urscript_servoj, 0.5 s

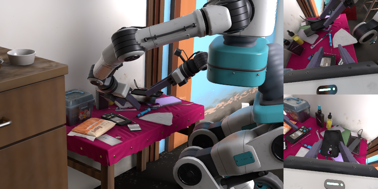R joints -15 41 -38 128 -29 -60 -114, 407 -213 79, 81 -3 -58, -3 -100 0, 68. L joints 73 22 -113 69 -32 44 -98, 443 -36 73, -22 -73 -64, -96 29 0, 60. Torso joints 88. Base. Camera -95 1618 706, 27 -91 -32, -96 -29 2
servoj([-0.2659, 0.7085, -0.6646, 2.2370, -0.5029, -1.0386, -1.9838]) # right
rq_move(120) # right
servoj([1.2806, 0.3833, -1.9657, 1.2097, -0.5610, 0.7742, -1.7076]) # left
rq_move(136) # left
set_torso([0.088])
set_base([0.000, 0.000, 0.0000])

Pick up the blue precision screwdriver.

rq_move(140) # right
servoj([1.2350, 0.3328, -1.9594, 1.1570, -0.5673, 0.7574, -1.7196]) # left
rq_move(225) # left
